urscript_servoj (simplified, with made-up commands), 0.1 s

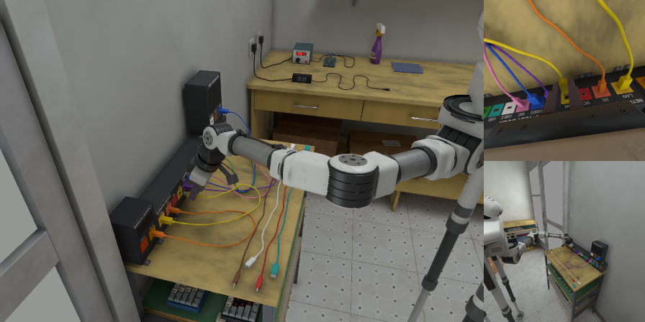R joints -51 97 97 83 -84 -64 -35, 905 106 58, 39 0 -92, -1 100 0, 15. Torso joints 581. Base. Camera 525 847 721, 25 -79 -56, -96 -29 -2
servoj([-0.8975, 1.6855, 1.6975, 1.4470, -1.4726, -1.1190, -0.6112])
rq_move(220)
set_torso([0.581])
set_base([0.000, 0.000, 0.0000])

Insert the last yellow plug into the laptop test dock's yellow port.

servoj([-0.8864, 1.6804, 1.6972, 1.4310, -1.4689, -1.1168, -0.6023])
rq_move(255)
